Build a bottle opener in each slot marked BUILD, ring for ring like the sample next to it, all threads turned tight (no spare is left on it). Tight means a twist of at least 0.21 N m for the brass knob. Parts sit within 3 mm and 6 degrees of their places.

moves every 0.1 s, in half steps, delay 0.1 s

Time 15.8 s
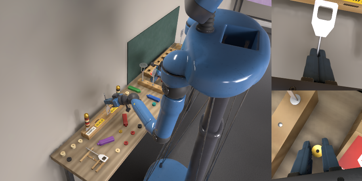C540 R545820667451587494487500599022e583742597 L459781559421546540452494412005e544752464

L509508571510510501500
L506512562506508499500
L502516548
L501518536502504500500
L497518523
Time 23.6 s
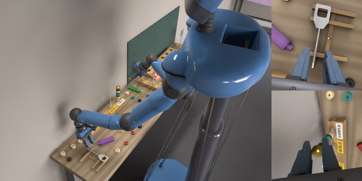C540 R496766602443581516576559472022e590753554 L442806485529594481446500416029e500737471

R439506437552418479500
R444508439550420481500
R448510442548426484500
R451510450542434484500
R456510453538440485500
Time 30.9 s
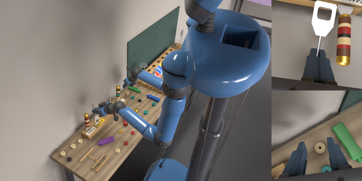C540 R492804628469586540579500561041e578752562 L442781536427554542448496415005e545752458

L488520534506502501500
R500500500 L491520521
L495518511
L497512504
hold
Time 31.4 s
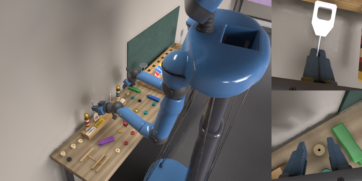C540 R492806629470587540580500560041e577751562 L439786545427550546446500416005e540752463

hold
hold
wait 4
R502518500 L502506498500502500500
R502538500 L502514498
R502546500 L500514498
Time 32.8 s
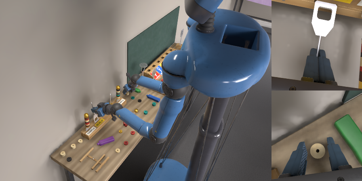C540 R492820629470587540580500561041e575751563 L438790546428551547446500416005e539752464

L504502497505500509500
L506502497508500511500
L507504495507500509500
L507504495505500509500
L507500495505500509500
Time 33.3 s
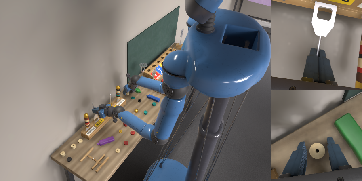C540 R492821629470587540580500560041e575751563 L440790544424543549446500416005e542752461

L507500495505500507500
L507502495505500507500
L507502495505500507500
hold
hold
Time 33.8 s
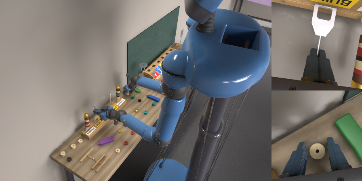C540 R492821629470587540580500560041e575751563 L442791543421535551446500416005e544752459

hold
R500500500500500500460
R500500500500500500460
R500498500500500500460
R500498500500500500463
hold
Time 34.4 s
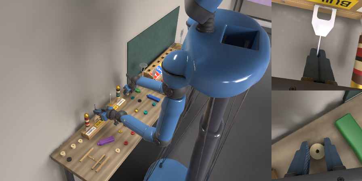C540 R492821629470587540580500560026e575751563 L442791543421535551446500416005e544752459

hold
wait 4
L502508500
L502516500
L502520500
L502520500
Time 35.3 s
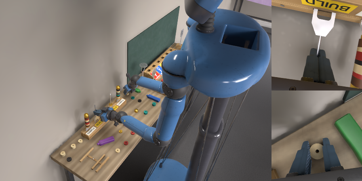C540 R492821629470587540580500560026e575751563 L442793543421534551446500416005e544752459

L502516500
L502514500500500500524
hold
hold
hold
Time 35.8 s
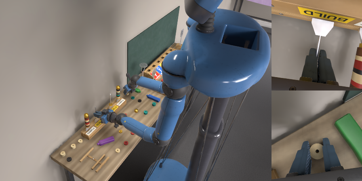C540 R492821629470587540580500560026e575751563 L442796543421534551446500416015e543752460

hold
L500500500
R502496500 L502500498
R502480498 L517496490498500500500
R503458494500500502500 L536494479492502503500
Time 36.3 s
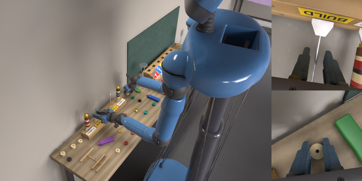C540 R492819629470587540580500560026e576751563 L443796542421535551446500416029e544752459

R507436479503498506500 L547494474468512514500
R515422462505494509500 L549496473439522526500
R519422447505492509500 L542498478425528530500
R520428437503490508500 L534500485423532530500
R515432429501488508500 L527504488421536529500
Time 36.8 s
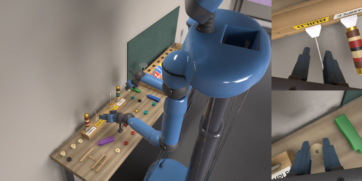C540 R495801619463583541577503564026e585752557 L454795536422543547437453438029e551753452

R510432424499484506500 L525506491419540527500
R500430423499482504500 L523504491419544525500
R490428421499480504500 L525504491418548523500
R477428420499478504500 L525506491420552521500
R467430422499478504500 L525508493420556519500
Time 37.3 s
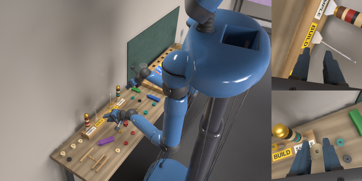C540 R496782598452581534565507575026e597752551 L462797534429558539444419517029e553752449

R454440427496478503500 L525508493423558516500
R443454433496478501500 L523508493427562514500
R434472442496480497500 L523508493429566511500
R433488454497484494500 L525508493433568509500
R439500466497488492500 L527506492438570506500
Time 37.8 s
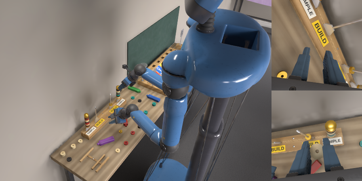C540 R481769580447582522550509586026e587753555 L469799531440574531488454588029e552752450

R446508475497492492500 L527508492446568503500
R457512483499496492500 L525508493456558502500
R469518492499498494500 L523506493466548502500
R477518497497498496500 L520504495474536501500
R488514500 L514504496482526500500
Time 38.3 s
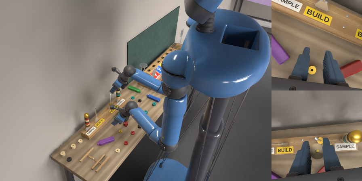C540 R469773575452586518545507589026e572751556 L476801529454585526540494591029e551752451

R496508503 L506502497490514499500
hold
R500500500 L500500500
hold
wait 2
R491502505 L500500500500502500500
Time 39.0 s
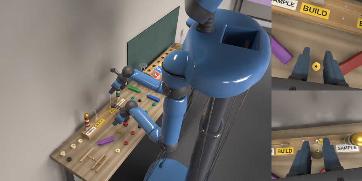C540 R468774575452586517545507589026e571751556 L477802529456587524548500588029e551753451

R481502509502500498500
R479502509
R483506508
R489506506
R496506503 L502498500
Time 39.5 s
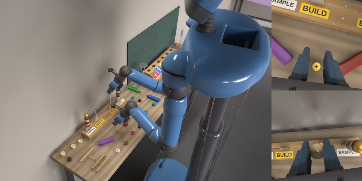C540 R464775577453586518545506589026e567750557 L477802529456587524549500587029e551753451

R500510500
R500516500
R500516502
R503516504
R502516502
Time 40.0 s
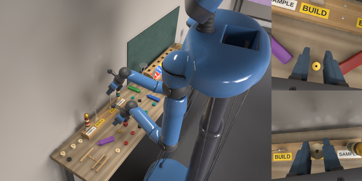C540 R463779578453586518545506589026e567750557 L477802529456587524549500587029e551753451

R502514500
R500508500
hold
hold
hold
hold
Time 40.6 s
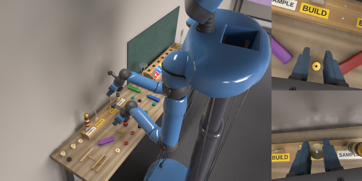C540 R463782578453586518545506589026e568750557 L477802529456587524549500587029e551753451

R500506498506500497500
R499514496509500495500
R497530496
R498544498504500497500
R500554500
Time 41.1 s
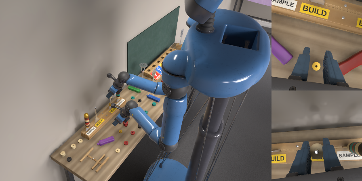C540 R463787577455587522545501589026e567750557 L477802529456587524549500587029e551753451

R502558500
R502548500
R502536500
R500526500
R500518500500500500515 L500500500
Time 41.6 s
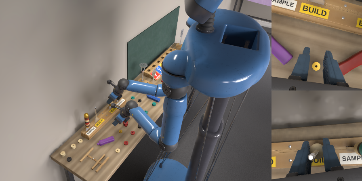C540 R463800577456587523545500589026e568750556 L477802529456587524549500587029e551753451

R500508500
hold
hold
hold
hold
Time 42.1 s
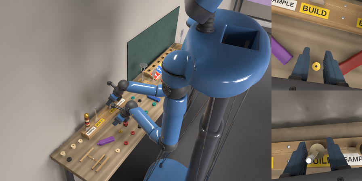C540 R463801577456587523545500589041e568750556 L477802529456587524549500587029e551753451

R504498499 L500498500500496500513
R513486494 L504496499501484496500
R527470488498502502500 L508494497503468492500
R541450489491512509500 L509496495504448487500
R554436495484528516500 L511502494504432487500
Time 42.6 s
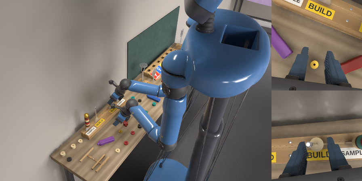C540 R467797576455586522547502588041e572751556 L478801529457588518532497595041e550753452

R562436514473552524500 L511504492501422490500
R567442534461572527500 L511504492499420492500
R571454551457578526500 L511506492497422496500
R577468562460580521500 L509508495494424501500
R581480566462580519500 L509508495492434503500
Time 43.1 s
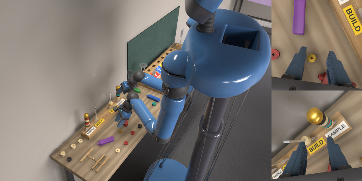C540 R485781584449582524582538543041e590753554 L481803527461591487460496592042e544752463

R583486566462578517500 L509506495493444505500
R585486565462580517500 L508506497491454505500
R586482567460584517500 L506508499491466505500
R581478566458586520500 L504512499494478503500
R577476564458588522500 L504514497496488503500
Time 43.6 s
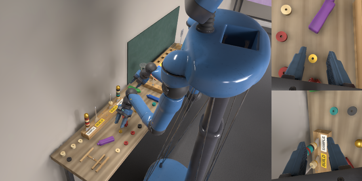C540 R511776603456585530569553451041e601751547 L483805526468587462423500564042e537749477

R577474564460588521500 L502508498
R575474565460588519500
R573476563460588519500 L500500500
R571480561460588519500
R568484560460588519500
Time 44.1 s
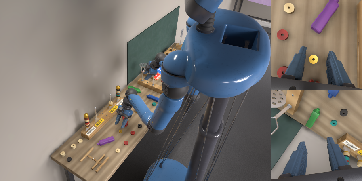C540 R529770619463588530503533406041e597752545 L483806526468586461422500563042e537749477

R564486560460588519500
R562488560460588521500
R563490562460588521500
R565496566458586522500
R568504570459586524500
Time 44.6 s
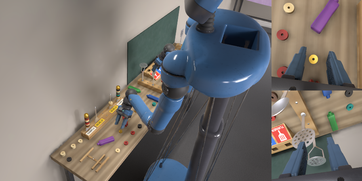C540 R547766635467592523427491433041e589753554 L483806526468586461422500563042e537749477

R570514570459586524500
R569524568459584524500
R568534558458584522500
R563546546456586520500
R546560524456584518500
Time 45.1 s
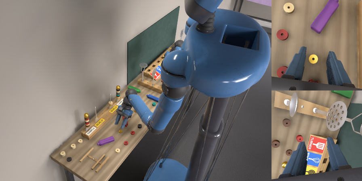C540 R566773653462591514410460517041e589751570 L483806526468586461422500563042e537749477

R529570502453582514500
R512574482451580512500
R500574472451574510500 L500500500
R496570470453562510500
R497562478457550508500
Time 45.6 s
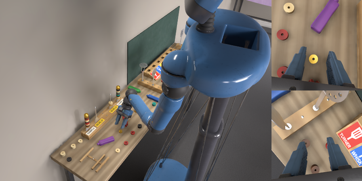C540 R571793651456590502456476586041e590751571 L483807526468586461422500563042e537749477

R500554486466536504500
R501546494474522503500
R500534498482512502500
R500520500492506501500
R500510498498502500500
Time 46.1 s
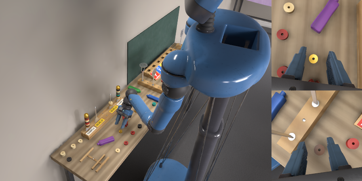C540 R571806649451587490480500598041e591750575 L483806526468586461422500563042e537749477

hold
hold
hold
R500518502 L502518500
R501536504 L502536500
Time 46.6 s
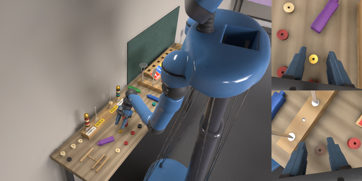C540 R571808649451587491481500598041e591750575 L483808526468586461422500563042e537749477

R502546502 L502546500
R502548502 L500548498
R502542502500500500500 L500542498
R502532502 L500532500
R500518500 L502518500
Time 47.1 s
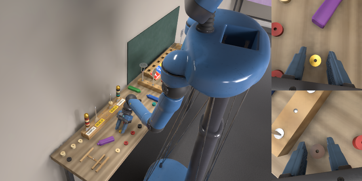C540 R572819649451587490480500598041e592750577 L484819525468586461422500563042e537748479

hold
hold
R500498498500500500460 L500498500502500500460
L500500500500500500460
L500500500500500500460
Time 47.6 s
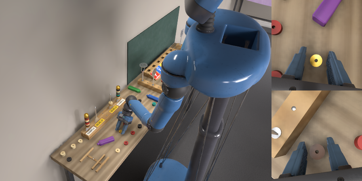C540 R571821649451587490480500598041e592749578 L484821525468587461422500563042e536748479

hold
hold
L500500500500500500473
hold
hold
hold
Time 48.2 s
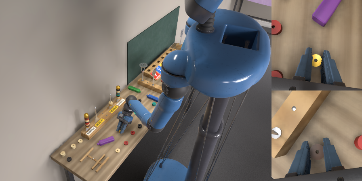C540 R571821649451587490480500598028e592750578 L484821526468587461422500563022e536748479

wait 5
L498500500
hold
hold
hold
L498482500
L494460503502502500500
L481440507512512496500
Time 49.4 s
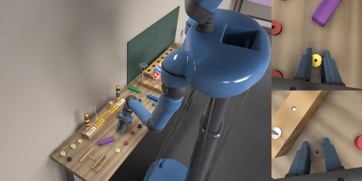C540 R571821649451587490480500598028e592750578 L483819526468587461422500563022e536748479

L467426508520526495500
L453420514521546493500
L444420519519562491500
L441424524514572496500
L439430526508576501500
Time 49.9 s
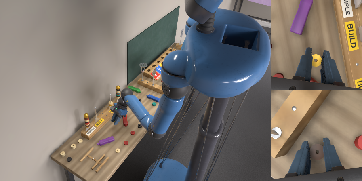C540 R571821649451587490480500598028e592750578 L473799529465593487447492584022e538751470

L443434526505574507500
L447438523504570512500
L451444523500564514500
L453448522498554514500
L456456520498542514500
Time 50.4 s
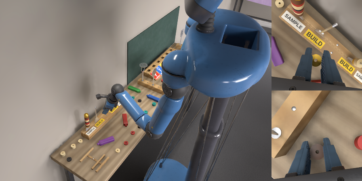C540 R571821649451587490480500598028e592750578 L458781536461590517512487598022e534750470

L460464517500530512500
L466478515499520508500
L469488510499512504500
L479500507
L489506506500502502500
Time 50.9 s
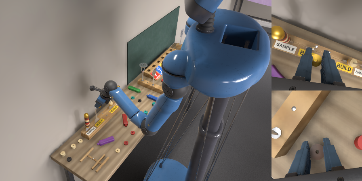C540 R571821649451587490480500598028e592750578 L447773540459587527539491592022e527748474

L496506503
L500502500500500500500
hold
hold
L490500503
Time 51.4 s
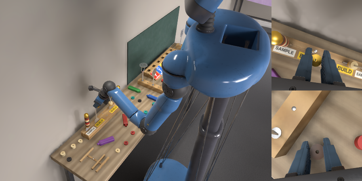C540 R571821649451587490480500598028e592750578 L446774541458587527540491591022e527748474

L483500508
L481502509500500502500
L485504506
L492506503
L496506503
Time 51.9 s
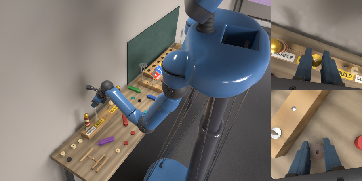C540 R571821649451587490480500598028e592750578 L441776543458587527540491591022e524746476

L498510500
L500514500
L500516498
L499516496
L500516498
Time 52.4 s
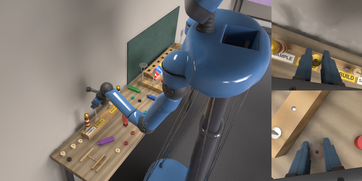C540 R571821649451587490480500598028e592750578 L441779543458586527540491591022e524747476

L500514500
L500508500
hold
hold
hold
L502504500494500503500
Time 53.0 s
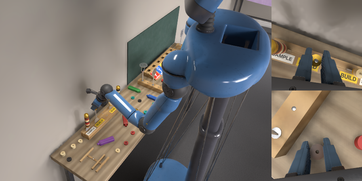C540 R571821649451587490480500598028e592750578 L441781543458586527540491591022e525747475

L502512502489500506500
L503528504489500506500
L501544504493500505500
L500558502496500503500
L498564500
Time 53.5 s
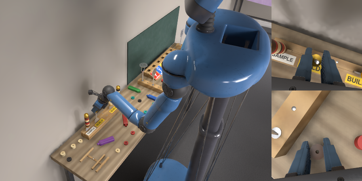C540 R571821649451587490480500598028e592750578 L441789544454586520540500592022e525747477

L498556500
L500544498
L500532498
L500522500500500500520
L500510500
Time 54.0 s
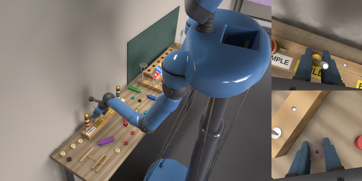C540 R571821649451587490480500598028e592750578 L441802543454587520540500592022e526747476

hold
hold
hold
hold
R502496500 L504498499
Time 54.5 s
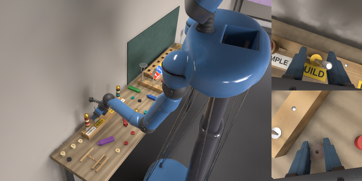C540 R571821649451587490480500598028e592750578 L441803543454587520540500592042e525747477

R502478500 L513488494
R500458500504500499500 L526478484
R496432501512502502500 L540472466502500502500
R494410503517502506500 L552472451505500505500
R491396505516502512500 L558480436507500507500
